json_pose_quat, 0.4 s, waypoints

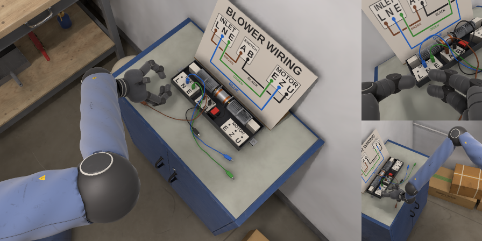R 933 -341 112, 77 -30 -56, -56 -74 -38, 20, tips 0 -22 159, 15 20 160, -15 21 160. Base. Camera 536 -736 1184, 28 23 -93, 64 -77 0
{"arm": {"position": [0.933, -0.341, 0.112], "rotation": [0.027, -0.806, 0.362, -0.467], "gripper": 0.020, "thumb": [0.000, -0.022, 0.159], "index": [0.015, 0.020, 0.160], "middle": [-0.015, 0.021, 0.160]}, "base": [0.000, 0.000, 0.000]}

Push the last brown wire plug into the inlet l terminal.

{"arm": {"position": [0.895, -0.323, 0.108], "rotation": [0.103, -0.833, 0.480, -0.255], "thumb": [0.000, -0.021, 0.159], "index": [0.015, 0.021, 0.160], "middle": [-0.015, 0.020, 0.160]}, "base": [0.000, 0.000, 0.001]}
